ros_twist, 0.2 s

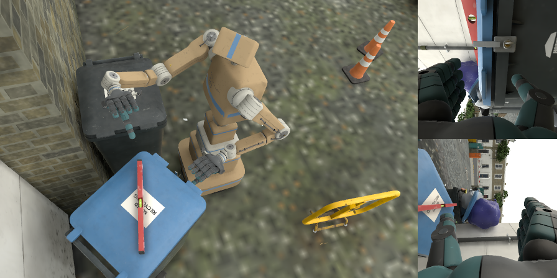R 609 218 1378, -13 99 5, 1 -5 100, 156, tips 0 -96 181, 43 93 184, 14 93 184, -14 93 184, -43 93 184. L 338 424 1022, 92 39 5, 5 1 -100, 117, tips 0 73 181, 43 -70 184, 14 -70 184, -14 -70 184, -43 -70 184. Camera 608 943 2499, -25 -43 -87, -94 32 11

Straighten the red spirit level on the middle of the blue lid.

right_twist: {linear: {x: 0.000, y: 0.000, z: 0.000}, angular: {x: 0.00, y: 0.00, z: 0.00}}
right_gripper: {position: 0.156}
right_thumb: {thumb_x: 0.000, thumb_y: 0.000, thumb_z: 0.000}
right_index: {index_x: 0.000, index_y: 0.000, index_z: 0.000}
right_middle: {middle_x: 0.000, middle_y: 0.000, middle_z: 0.000}
right_ring: {ring_x: 0.000, ring_y: 0.000, ring_z: 0.000}
right_little: {little_x: 0.000, little_y: 0.000, little_z: 0.000}
left_twist: {linear: {x: 0.025, y: 0.104, z: -0.031}, angular: {x: -0.05, y: 0.22, z: 0.16}}
left_gripper: {position: 0.117}
left_thumb: {thumb_x: 0.000, thumb_y: 0.000, thumb_z: 0.000}
left_index: {index_x: 0.000, index_y: 0.000, index_z: 0.000}
left_middle: {middle_x: 0.000, middle_y: 0.000, middle_z: 0.000}
left_ring: {ring_x: 0.000, ring_y: 0.000, ring_z: 0.000}
left_little: {little_x: 0.000, little_y: 0.000, little_z: 0.000}
